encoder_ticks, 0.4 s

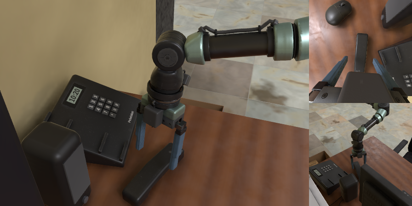R joints 1 92 102 82 -84 -74 -64, 469 -336 81, 16 -6 -99, -34 -94 0, 80. Torso joints 493. Camera 927 -196 645, -72 -23 -66, -30 95 0
2059,3092,3203,2979,1089,1200,1317,80,493

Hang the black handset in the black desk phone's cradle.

2061,3081,3209,2974,1099,1208,1316,72,493
